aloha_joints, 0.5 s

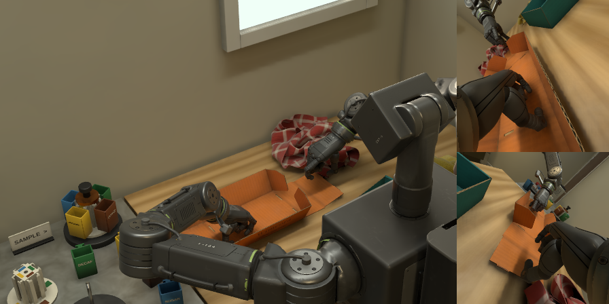R joints 102 51 -125 83 -24 50 92, 531 -204 41, 2 19 -98, 9 98 19, 24, tips 13 15 89, 13 67 91, 5 36 62, -8 34 56, -18 33 50. L joints 90 38 -110 95 112 -38 -40, 502 64 -1, 1 -1 -100, -14 99 -1, 23, tips 16 -13 90, 14 -61 91, 5 -36 62, -8 -34 55, -18 -33 50. Torso joints 623. Base. Camera -640 782 1186, 70 -43 -57, -56 -83 -5
[1.570, 0.667, -1.913, 1.663, 1.957, -0.662, -0.693, 0.28, 0.016, -0.013, 0.090, 0.014, -0.061, 0.091, 0.005, -0.036, 0.062, -0.008, -0.034, 0.055, -0.018, -0.033, 0.050, 1.776, 0.886, -2.180, 1.452, -0.416, 0.870, 1.597, 0.30, 0.013, 0.015, 0.089, 0.013, 0.067, 0.091, 0.005, 0.036, 0.062, -0.008, 0.034, 0.056, -0.018, 0.033, 0.050, 0.623, 0.000, 0.000, 0.000]

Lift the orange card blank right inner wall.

[1.549, 0.658, -1.923, 1.645, 1.950, -0.652, -0.701, 0.40, 0.018, -0.010, 0.090, 0.011, -0.074, 0.096, 0.005, -0.036, 0.062, -0.008, -0.034, 0.055, -0.017, -0.033, 0.050, 1.656, 0.877, -2.147, 1.377, -0.385, 0.865, 1.497, 0.34, 0.013, 0.012, 0.090, 0.013, 0.067, 0.091, 0.005, 0.037, 0.062, -0.008, 0.034, 0.056, -0.018, 0.033, 0.050, 0.622, 0.000, 0.000, 0.000]
